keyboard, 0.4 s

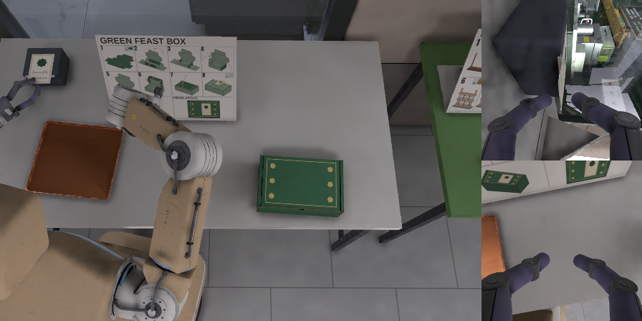R -214 1081 478, 5 98 17, 97 0 -23, 27, tips 0 -22 146, 0 21 147. L -679 1219 707, 57 9 82, 0 -99 11, 22, tips 0 19 146, 0 -19 147. Base. Camera 1297, 1 94 34, 100 -1 0

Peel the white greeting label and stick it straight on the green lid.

R> x1 L> d5 f1 w9 x1
